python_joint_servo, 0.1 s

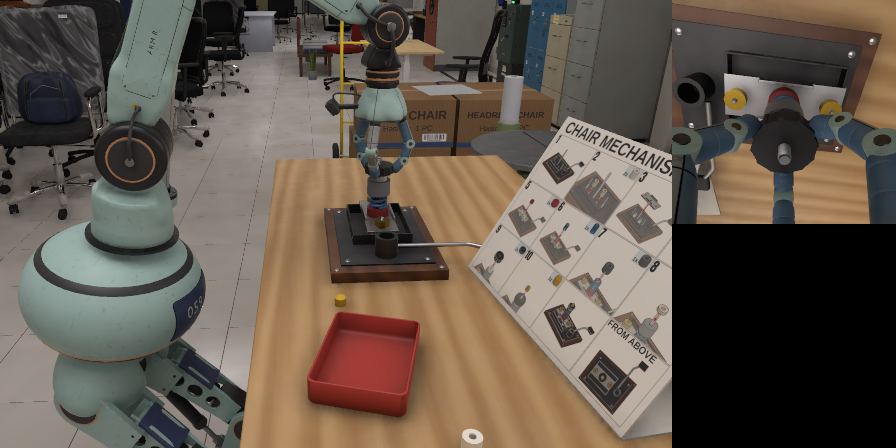R joints -17 4 109 -3 58 -60, 383 119 989, -1 0 -100, 19 98 0, 45, tips 0 -31 146, 26 16 146, -26 15 146. Torso joints 194. Base. Camera 454 -907 1304, -14 91 -39, 99 15 0
arm.servo_j([-0.304, 0.062, 1.897, -0.058, 1.012, -1.051])
arm.gripper.move(0.045)
arm.move_thumb(0.000, -0.031, 0.146)
arm.move_index(0.026, 0.016, 0.146)
arm.move_middle(-0.026, 0.015, 0.146)
torso.move(0.194)
base.move(0.000, 0.000, 0.000)

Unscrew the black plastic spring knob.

arm.servo_j([-0.304, 0.058, 1.899, -0.053, 1.010, -1.568])
arm.gripper.move(0.030)
arm.move_thumb(0.000, -0.014, 0.140)
arm.move_index(0.006, 0.003, 0.136)
arm.move_middle(-0.005, 0.002, 0.136)
